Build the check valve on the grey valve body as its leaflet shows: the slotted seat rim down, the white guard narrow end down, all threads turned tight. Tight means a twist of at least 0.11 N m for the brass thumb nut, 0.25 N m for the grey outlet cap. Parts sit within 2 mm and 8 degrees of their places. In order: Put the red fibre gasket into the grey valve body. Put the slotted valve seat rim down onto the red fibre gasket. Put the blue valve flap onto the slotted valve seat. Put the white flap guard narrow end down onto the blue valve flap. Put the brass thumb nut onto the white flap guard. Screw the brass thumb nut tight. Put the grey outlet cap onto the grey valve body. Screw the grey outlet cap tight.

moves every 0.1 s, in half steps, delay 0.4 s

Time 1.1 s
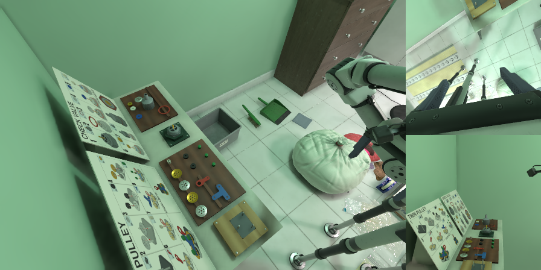C554 R599615303492599486466510593110e614607386

hold
R500496500
R500484500e500484500
R500468500e500466500
R500454500e500454500
R500446500e502450498
R500448500e502452498
R500454500e502456498
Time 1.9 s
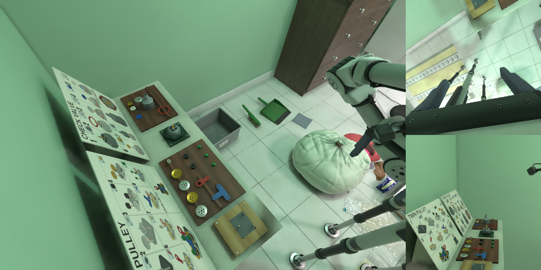C554 R599612303492599486466510593110e614604386

R500460500e500460500
R500462500e500460500
R500462500e498460500
R500464500e498462502
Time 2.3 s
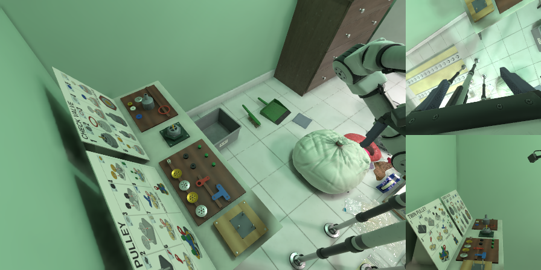C554 R599601303492599486466510593110e614594385

R500474500e497468505
hold
R500498500
hold
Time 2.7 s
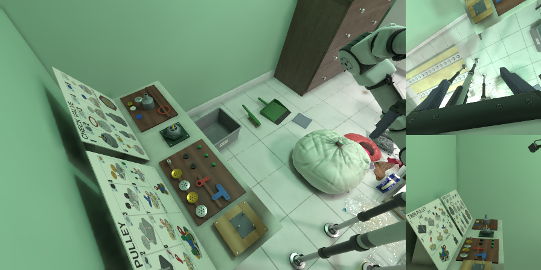C554 R599594303492599486466510593110e614587385

hold
hold
B501500500
B508502503
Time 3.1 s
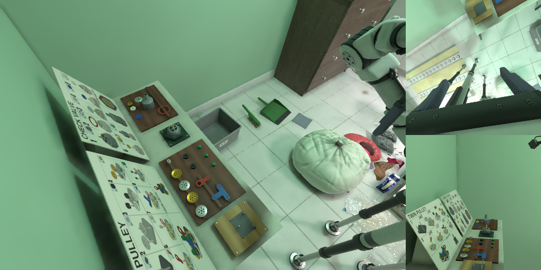C554 R599592303492599486466510593110e614583386

B519505509
B532509515
B544512520
B553515523
B559516526
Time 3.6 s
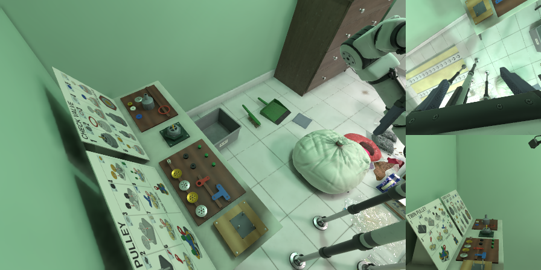C554 R598591303492599486465510593110e610583387

B562517527
B562517527
B558517526
B552515524
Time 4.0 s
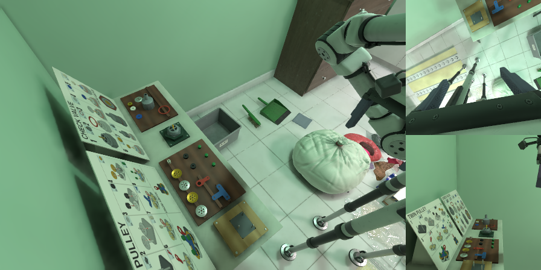C554 R582591310493599486460510591110e587583395

B543512520
B533509515
B520506509
hold
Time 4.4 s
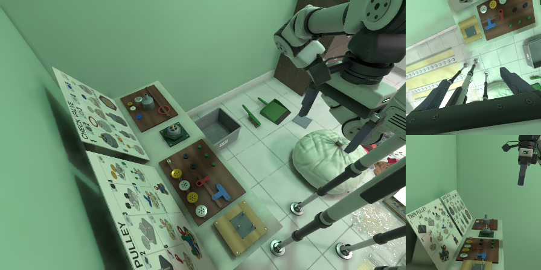C554 R560591319495599485453511587110e559583403

hold
hold
hold
hold
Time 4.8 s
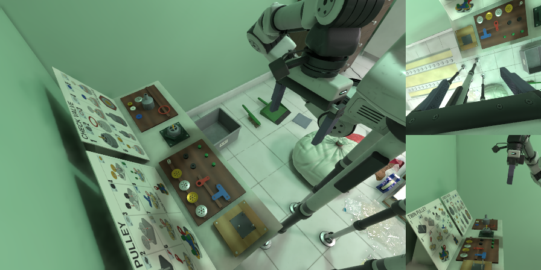C554 R549592322495599485449511586110e548583406

hold
hold
B503499500
B512498502
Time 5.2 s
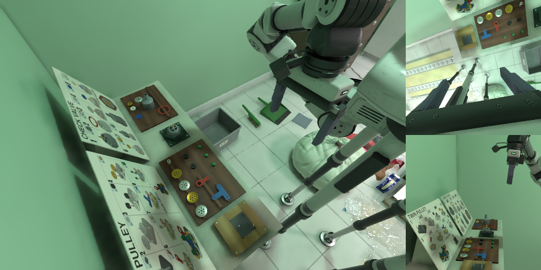C554 R549591321495599485449510586110e548583406

B524496504
B537494506
B547492507
B555491509
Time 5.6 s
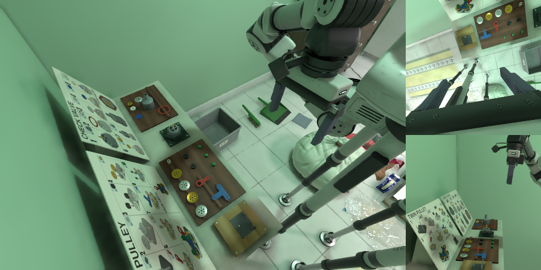C554 R549591322495599485449510586110e548583406

B560491510
B564490510
B566489510
B564489510
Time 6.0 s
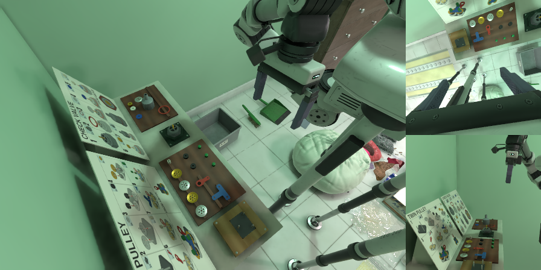C554 R538591336495599485447510584110e535583420

B560491510
B554492509
B546493508
B536494506
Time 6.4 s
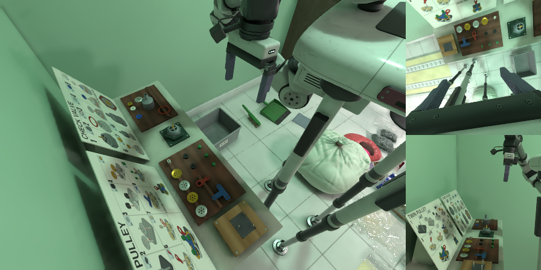C554 R524591354496599485445510583110e521583435

B525496504
B513498502
hold
hold
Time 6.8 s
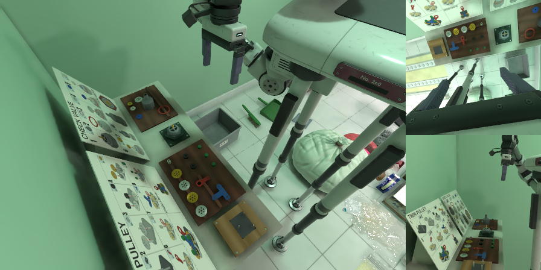C554 R509591370496599485443511581110e502583454

hold
hold
hold
hold
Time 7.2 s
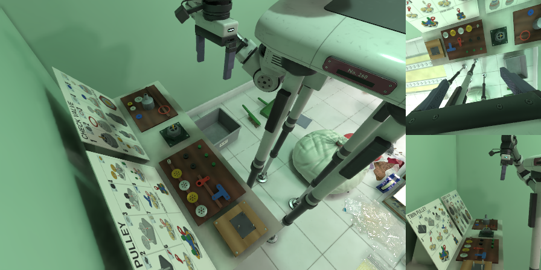C554 R508591372496599485443511581110e499583456

R498502502
R488512511500504502500
R476524522499508506494
R461542536500514508500
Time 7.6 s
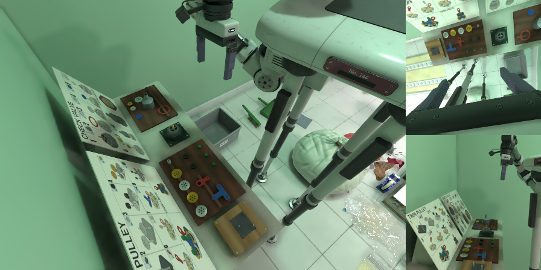C554 R508591372496599485443510581110e500583456

R447554547498518511489
R440562553499522513500e526536568
R439562555499522515496e541526573
R439564557501522514500
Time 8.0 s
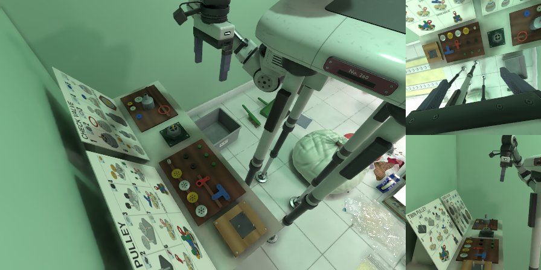C554 R503596376492599485447508584108e500587461

R437564557499522515495
R437564555499522515500e553520560
R437564557499522515496e558514557
R440562559501522514500e544528548
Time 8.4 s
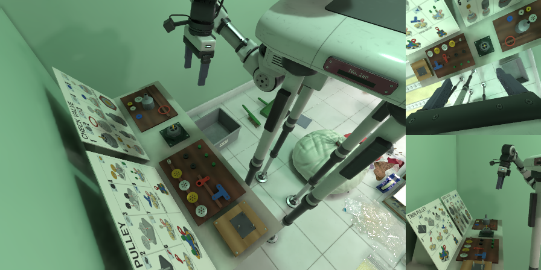C554 R491608386482597486458505591095e505593473

R437564557499522515495e530544540
R437566557499522515500e529544537
R441566556499522515497e528542533
R444570552501520514500e523542528
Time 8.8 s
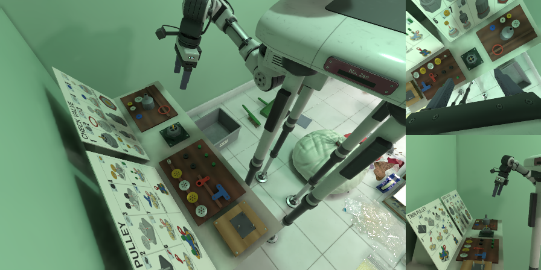C554 R478622399470595490473502596086e515598485

R445576547501518512497
R450582540500516510500
R454586533500514508500
R463588525499510506500
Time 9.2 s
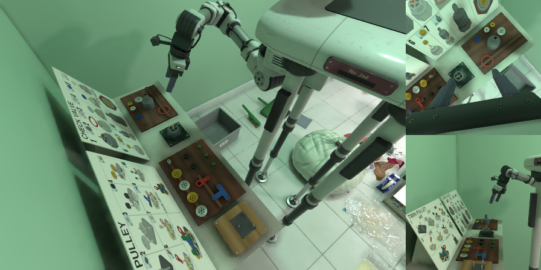C554 R465636411459591495488500599078e521608493

R471586517499506504500
R481568508
R490548502
R496524499
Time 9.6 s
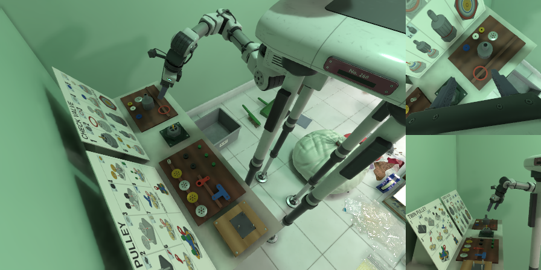C554 R454656419453588500500500600075e524620498

hold
R500500500
hold
R500504502500500502494
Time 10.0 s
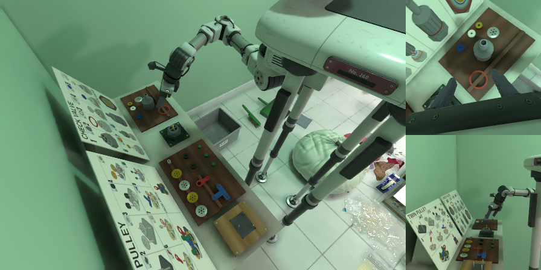C554 R452667420452588500500501600075e524625499

R501520504
R499538506500500500490
R500558508
R502566508
R501554504
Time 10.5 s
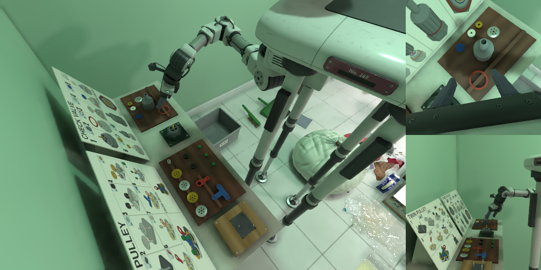C554 R452669420451587500500500600069e525626499

R500532500
R500514500502502500500
hold
R500500500500500500500
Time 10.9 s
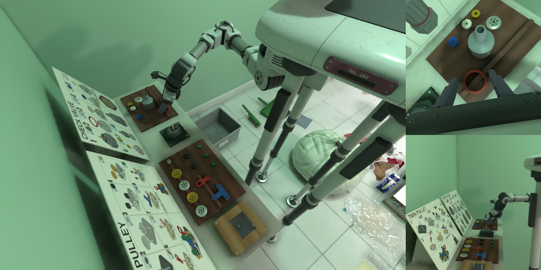C554 R452681422452588500500500600065e526632500

R500500500500500500486
hold
hold
hold
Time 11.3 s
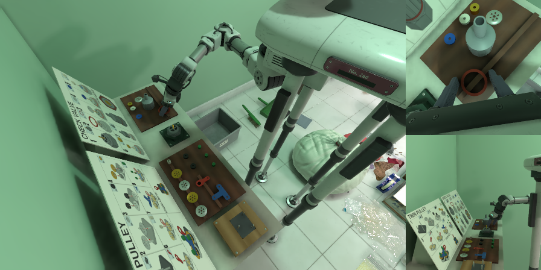C554 R452683422452588501501500600065e526633500

hold
hold
hold
R500500500500500500494
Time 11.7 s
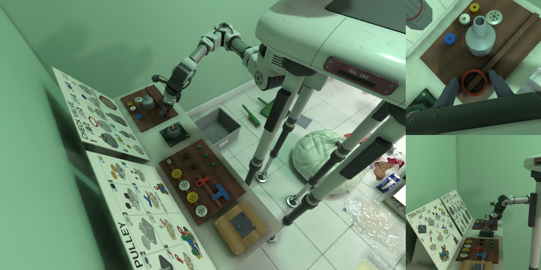C554 R452683422452588501501500600055e526633500

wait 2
R502484500500498500500
R502466498
R505444487500496500500
R510432473500492500500
R521434450500486500500
R529448430500482500500
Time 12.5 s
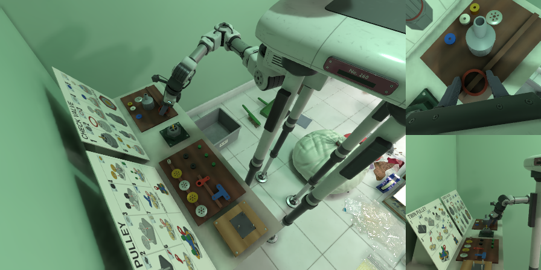C554 R452682422452588500501500600054e526632500

R532468415500480500500
R535486410500478500500
R537502410500478500500e444500461
R536514414498478498500
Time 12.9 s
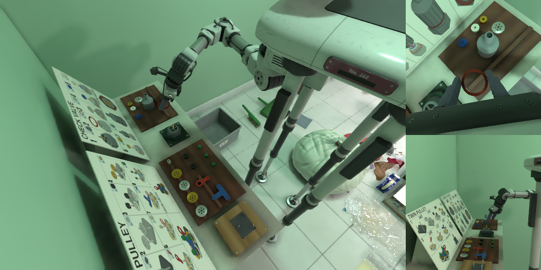C554 R455668414452588497493500600054e521624497

R526528433498482498500
R517536457500488500500
R510532479500494500500
R504520491
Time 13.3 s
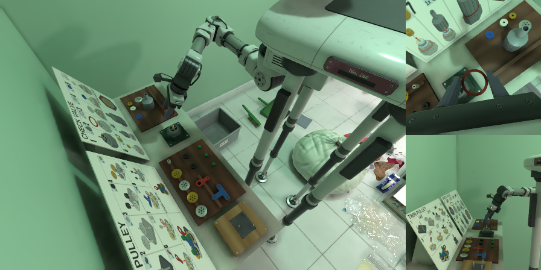C554 R462665398452587491479499598054e512622491

R500510498500498500500
hold
hold
hold
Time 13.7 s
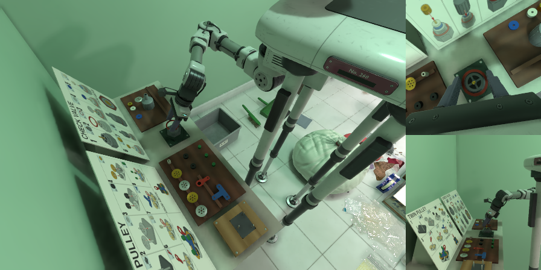C554 R466672387454588486470500595054e505625485

R500508500
R502514500
R502514500
R500512500
R498514500
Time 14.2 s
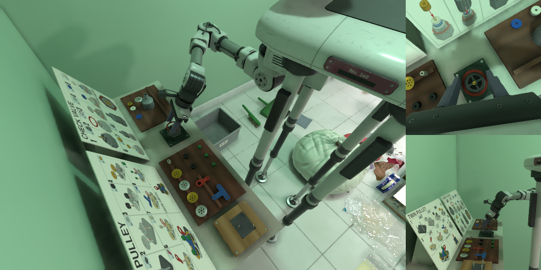C554 R466672387454588485469500595054e505626485

R500516500
R500514502
hold
R500502500
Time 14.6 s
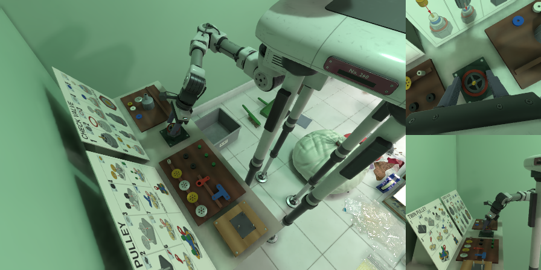C554 R466675387454588485469500595054e505627485

hold
hold
hold
R500500500500500500514
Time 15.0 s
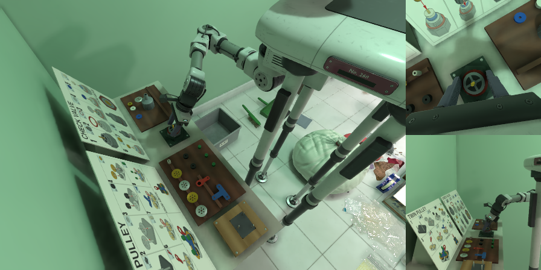C554 R466678387454588485469500595054e506628486

hold
hold
hold
hold
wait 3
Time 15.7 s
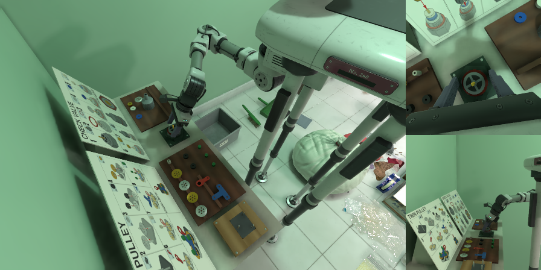C554 R466678387454588485469500595068e505628485

R498480502
R495460505500496500500
R481440523498492500500
R463434543498486500496
R446448561498482502500
R435468574498480502494
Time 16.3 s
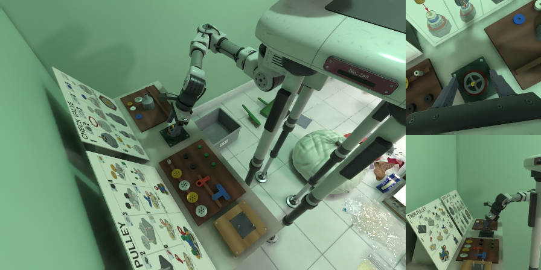C554 R466675387454588485469500595068e506628486

R428486582498480502500
R426494582498482502500
R428498582498482502500
R428500582498480502496
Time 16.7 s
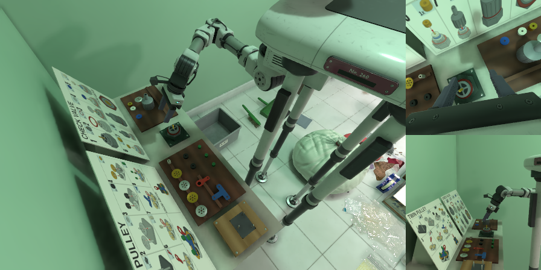C554 R455663399456587479457500590062e517626494

R429500584498480502500
R429502584498480502500
R428512582498480502500
R431526577498482502497
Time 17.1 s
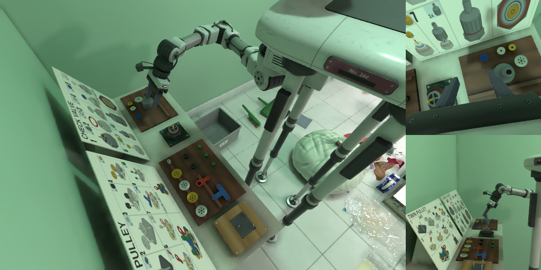C554 R440662417458586472445501584058e524631499

R443550564500484502500
R458568549501486504500
R475566526500490502500
R491550512500494502500e501536496
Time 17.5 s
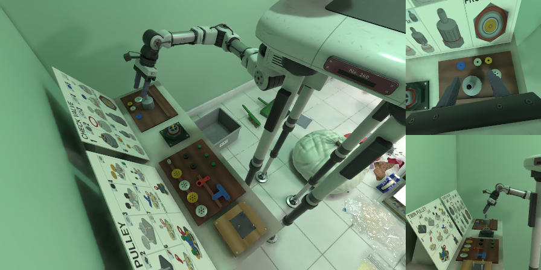C554 R424665434462586465434501575055e523636498

R498528502
hold
hold
hold
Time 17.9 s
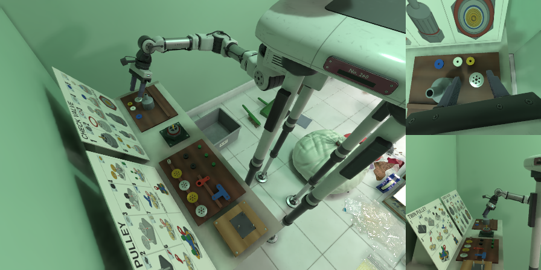C554 R418678441464585462428500569055e522644497

hold
R498514498500500500494
R495528497500500500493
R495530497
R498522498
